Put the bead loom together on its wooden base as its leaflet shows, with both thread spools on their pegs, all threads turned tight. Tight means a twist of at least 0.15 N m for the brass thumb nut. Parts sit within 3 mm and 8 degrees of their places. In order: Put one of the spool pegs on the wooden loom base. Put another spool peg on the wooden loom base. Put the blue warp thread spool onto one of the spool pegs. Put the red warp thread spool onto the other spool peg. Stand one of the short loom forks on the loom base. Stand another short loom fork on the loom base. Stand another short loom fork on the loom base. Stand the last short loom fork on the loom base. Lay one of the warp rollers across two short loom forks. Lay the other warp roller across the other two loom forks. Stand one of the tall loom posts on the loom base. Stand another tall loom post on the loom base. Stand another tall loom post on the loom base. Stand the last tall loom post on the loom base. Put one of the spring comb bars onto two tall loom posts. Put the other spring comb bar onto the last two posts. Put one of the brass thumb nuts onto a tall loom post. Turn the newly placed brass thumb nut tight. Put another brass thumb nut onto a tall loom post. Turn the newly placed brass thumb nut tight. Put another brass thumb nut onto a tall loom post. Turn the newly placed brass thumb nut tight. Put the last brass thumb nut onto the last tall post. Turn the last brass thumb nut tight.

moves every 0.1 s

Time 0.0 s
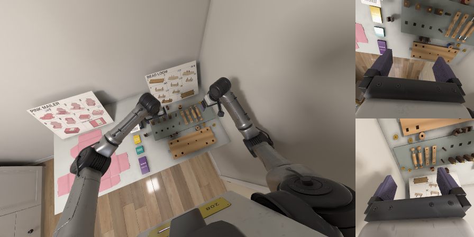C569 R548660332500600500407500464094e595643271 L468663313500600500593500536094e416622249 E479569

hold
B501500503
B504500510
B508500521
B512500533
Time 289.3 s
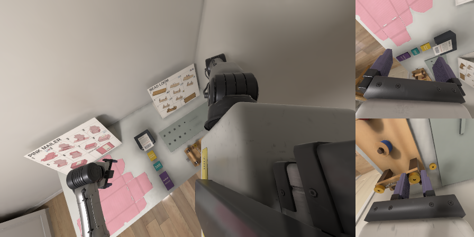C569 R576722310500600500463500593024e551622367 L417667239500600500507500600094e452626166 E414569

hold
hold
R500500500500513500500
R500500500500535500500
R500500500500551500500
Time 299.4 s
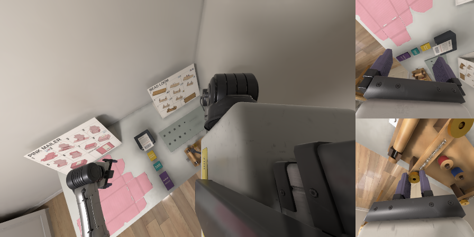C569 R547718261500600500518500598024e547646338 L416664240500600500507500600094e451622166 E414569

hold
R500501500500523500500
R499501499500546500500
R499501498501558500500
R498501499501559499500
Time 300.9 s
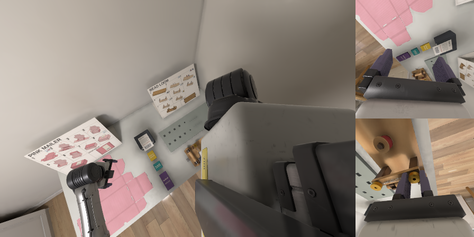C569 R546722259500600500536500407024e595638313 L417668239500600500507500600094e452626166 E414569

R500501502500559500500
R500501502500559500500
R501501502500559500500e521483448
R501501502500559500500
R502501502500559500500
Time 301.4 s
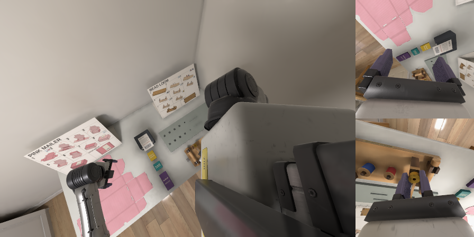C569 R546722261500600500438500422024e607629288 L417668239500600500507500600094e452626166 E414569

R502501501500559500500e506481438
R502501501501559500500e502486455
R502501500500555500500e500493479
R502501500500536500500e500498495
hold
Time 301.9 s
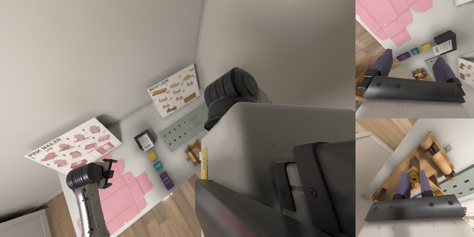C569 R547722261500600500400500503024e609623270 L417667239500600500507500600094e452626166 E414569

R500501500
R500500500500500500500
R500501500500500500510
hold
hold
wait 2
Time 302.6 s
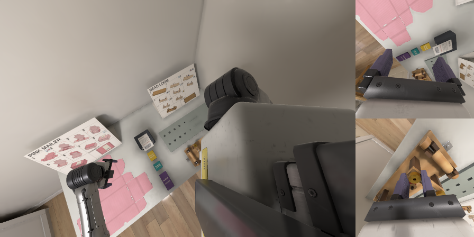C569 R547722261500600500400500505033e609623270 L417668239500600500507500600094e452626166 E414569

hold
R499500500500496500500
R499500500500477500500
R499500499500455500500e499514550
R499500500500443500500
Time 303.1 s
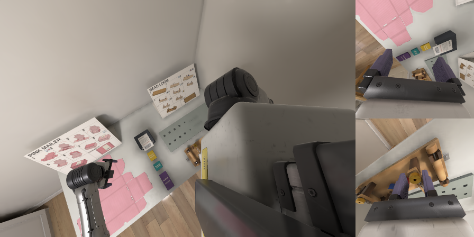C569 R547722261500600500407500464034e609626279 L417667239500600500507500600094e452626166 E414569

R500500500500441500500
R500500499500441500500e481519560
R500500499500441500500
R499500500499441499500
R500500499499441499500
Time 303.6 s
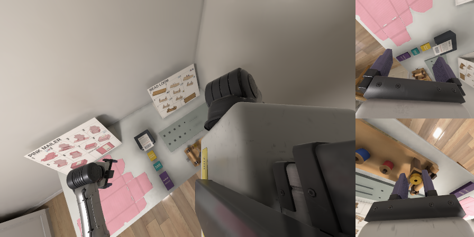C569 R547722260500600500485500401034e599635308 L417668239500600500507500600094e452626166 E414569

R500500499500441500500
R500500499500441500500
R500500499500441499500e460515534
R499500499500441499500
R499500499499441499500
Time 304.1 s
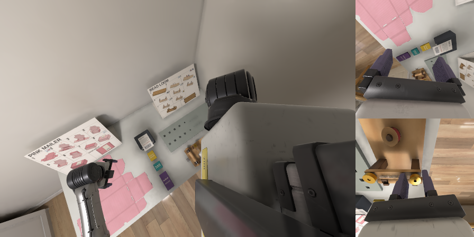C569 R547722260500600501578501438034e581643327 L417668239500600500507500600094e452626166 E414569

R500500499499441500500
R500500500500441500500
R500500500500442500500
R500500499500442499500
R500500500500441499500
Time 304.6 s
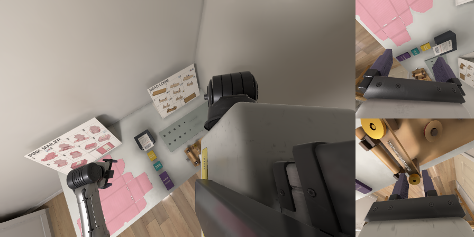C569 R547722260500600500593500537034e562647335 L417668239500600500507500600094e452626166 E414569

R500500499500441500500
R499500500500441500500
R500500500500441499500
R500500500500441499500
R500500500500441500500e457504498
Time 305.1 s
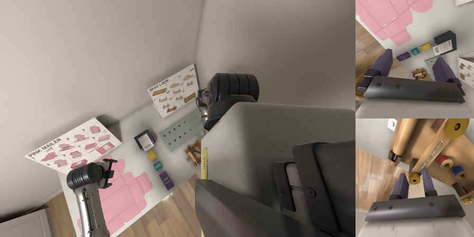C569 R547722260500600500514500599034e542650337 L417668239500600500507500600094e452626166 E414569

R500500500500441500500
R499500500500441499500
R500500499500441499500
R500500500500441499500
R500500500500445500466
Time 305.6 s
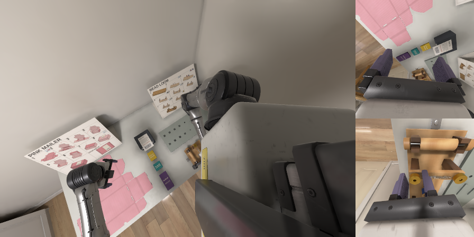C569 R547722260500600500421500561034e520652333 L417668239500600500507500600094e452626166 E414569

R500500500500465500500
R500500500500486499500
R500500500500498499500
hold
hold
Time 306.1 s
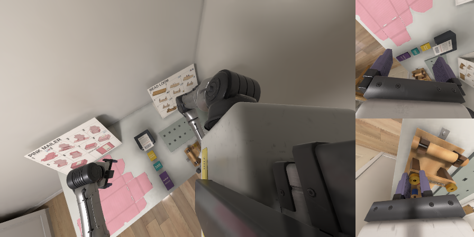C569 R547722260500600500410500543023e513651330 L417668239500600500507500600094e452626166 E414569

R500500500500504500500
R500500499500524500500
R500500499500545500500
R501500500500557500500
R501500500500559501500
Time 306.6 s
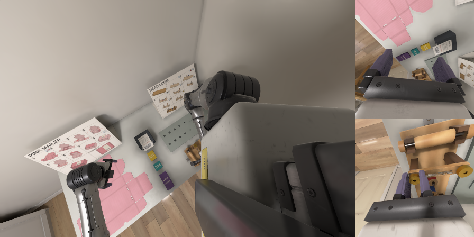C569 R547722260501600500452500588022e524651335 L417668239500600500507500600094e452626166 E414569

R500500500500559501500
R500500500500559500500
R500500500500559500500
R500500500500558500500
R500500500500559500500
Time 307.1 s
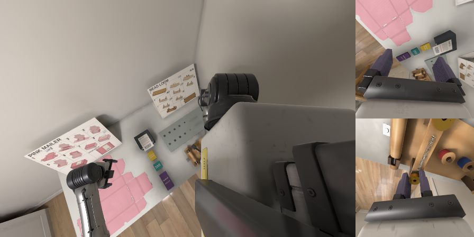C569 R547722260500600500552500585022e546650337 L417668239500600500507500600094e452626166 E414569

R500500500500559500500
R500500500501559500500
R500500500501559500500
R500500500500559500500
R500500500500559500500
